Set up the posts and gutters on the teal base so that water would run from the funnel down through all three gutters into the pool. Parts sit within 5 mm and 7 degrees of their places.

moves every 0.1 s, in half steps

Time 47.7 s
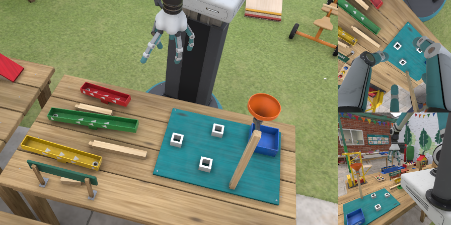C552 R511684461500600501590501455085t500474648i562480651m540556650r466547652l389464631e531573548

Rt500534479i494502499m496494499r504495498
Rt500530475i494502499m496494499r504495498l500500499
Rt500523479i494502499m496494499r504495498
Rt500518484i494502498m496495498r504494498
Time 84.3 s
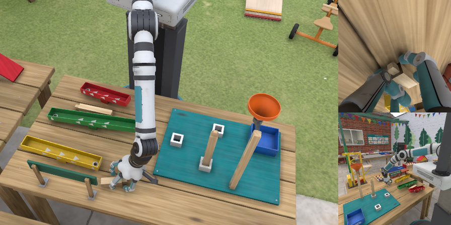C552 R474798395466594496407466489067t500528600i525492648m528539649r472539649l475492648e488674475

Ri490503499m495493502r505493502l510503499
Ri489504498m494492502r506492501l511504498
Ri488504496m493491500r507490500l512504496
Ri487504495m492489499r508489499l513504495
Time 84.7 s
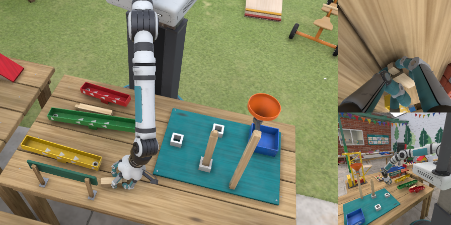C552 R474798395466594496407466489052t500528600i515496647m522531651r478530651l486496647e488674475

Ri486504494m492488498r508489498l513504494
Ri486503493m491488497r510488497l514504493
Rm490490497r509492497
Rm491495498r509495498l514503493
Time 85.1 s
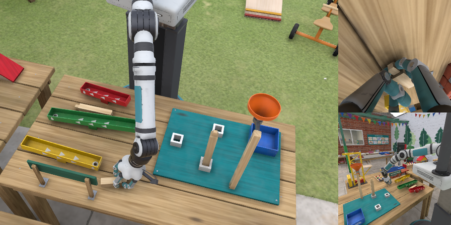C552 R474798395466594496407466489042t500528600i513496647m520522651r480522651l486496647e488674475

R500494503m491497498r508498498l514502493
R500476503i487502493m492498498
R507456502
R537446504492498496500
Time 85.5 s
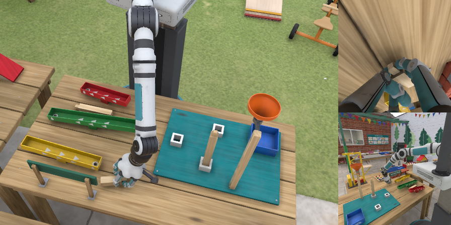C552 R474794394466594496407466489043t500528600i513496647m520522651r480522651l487496647e488668475

R567450510485498494500
R590458520480498491500
R599468531480498485500
R599476547481496479500
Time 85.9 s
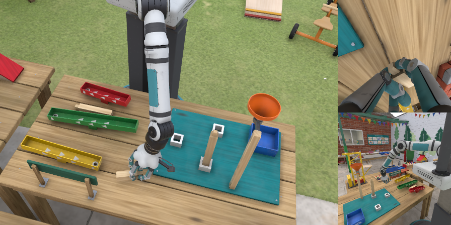C552 R492786398473595483405472491043t500528600i513496647m520522651r480522651l487496647e496650476

R593480559482496474500
R586484569484496467500
R576486572487496462500
R547490555493498472500
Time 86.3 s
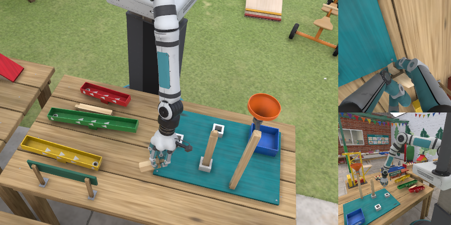C552 R512782411496595471401493491043t500528600i513496647m520522651r480522651l487496647e501634480

R520492528496500485500
R510496515498500491500
R508496514499500493500
R510496515499500493500
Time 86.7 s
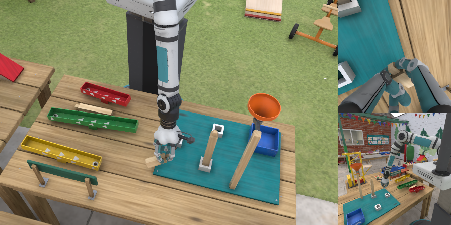C552 R516782415504595469400501491043t500528600i513496647m520522651r480522651l487496647e501631480

R507494515497498493500
R506494513497498493500
R506494511498500494500
R510496515499500493500
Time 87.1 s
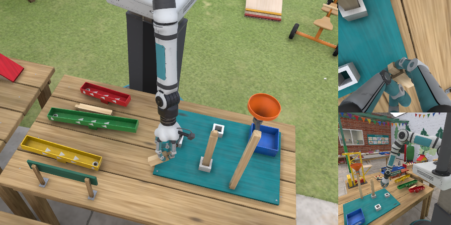C552 R518781417508594467401505490043t500528600i513496647m520522651r480522651l487496647e501630481

R512494516499500493500
R511494517501498492500
R510494515501498492500
R508494514501500492500
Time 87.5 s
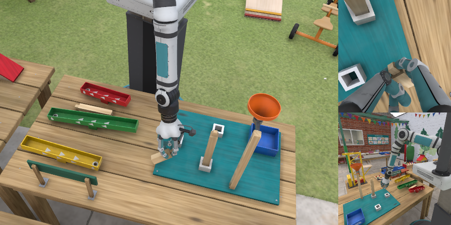C552 R520780420514593466401511490043t500528600i513496647m520522651r480522651l487496647e501628481

R508494514499500493500
R508496517498500494500
R524484530495500481500
R554464554493500459500
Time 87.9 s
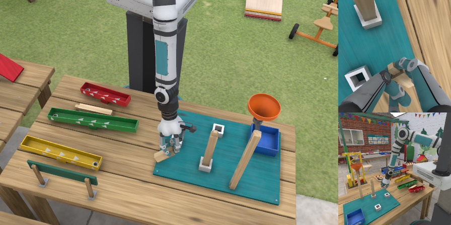C552 R524779423521591465402519490043t500528600i513496647m520522651r480522651l487496647e501626482

R575448571495502443500
R584442573498502437500
R587442571504500435500
R591446568510498433500
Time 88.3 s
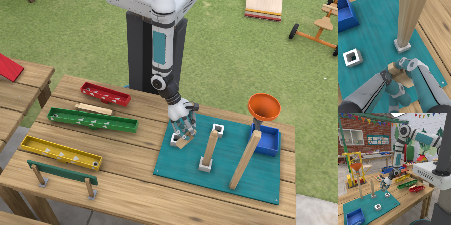C552 R542767438556574463419558491043t500528600i513496647m520522651r480522651l487496647e500621484

R592460570516498433500
R596480572521496437500
R589504570523494443500
R573522562522494454500
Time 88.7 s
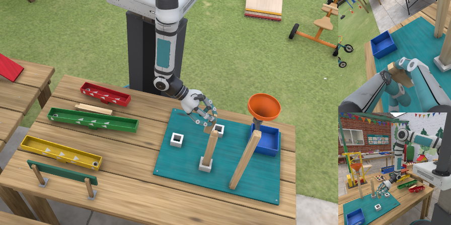C552 R562762452584547473452588500043t500528600i513496647m520522651r480522651l487496647e505631482

R550534547518496468500
R528536529511498481500
R512526516504498489500
R503510507
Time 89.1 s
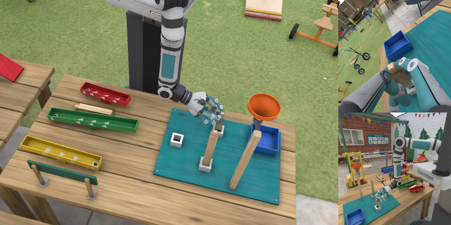C552 R570768459591534479467594508043t500528600i513496647m520522651r480523651l487496647e510645480

hold
R498498501500500500500
hold
R500500503
